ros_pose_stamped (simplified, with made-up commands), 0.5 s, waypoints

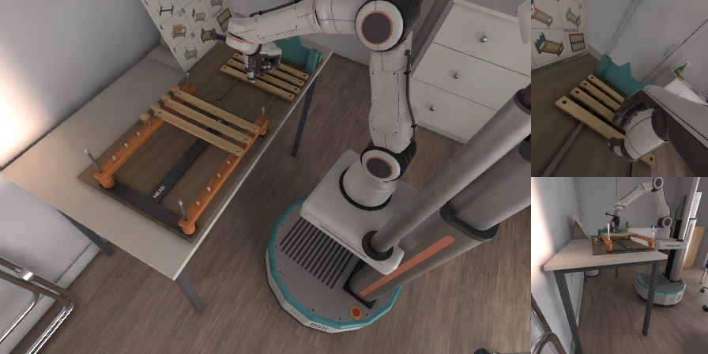R 617 -131 843, 0 -5 -100, 17 -98 5, 32, tips 21 40 177, 34 93 178, 9 93 178, -14 57 94, -30 55 85. Base. Camera 60 635 1617, 27 -46 -84, -79 -61 8
pose: {position: {x: 0.6167, y: -0.1306, z: 0.8429}, orientation: {x: 0.996, y: 0.084, z: 0.000, w: 0.025}}
gripper: {position: 0.0323}
thumb: {thumb_x: 0.0214, thumb_y: 0.0396, thumb_z: 0.1769}
index: {index_x: 0.0338, index_y: 0.0930, index_z: 0.1783}
middle: {middle_x: 0.0089, middle_y: 0.0934, middle_z: 0.1778}
ring: {ring_x: -0.0137, ring_y: 0.0573, ring_z: 0.0941}
little: {little_x: -0.0299, little_y: 0.0552, little_z: 0.0847}
base: {forward: 0.0000, left: 0.0000, turn_left: 0.000}

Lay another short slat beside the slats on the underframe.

pose: {position: {x: 0.6181, y: -0.1290, z: 0.8224}, orientation: {x: 0.996, y: 0.079, z: 0.008, w: 0.029}}
gripper: {position: 0.0328}
thumb: {thumb_x: 0.0213, thumb_y: 0.0396, thumb_z: 0.1770}
index: {index_x: 0.0331, index_y: 0.0934, index_z: 0.1783}
middle: {middle_x: 0.0089, middle_y: 0.0928, middle_z: 0.1779}
little: {little_x: -0.0304, little_y: 0.0553, little_z: 0.0843}
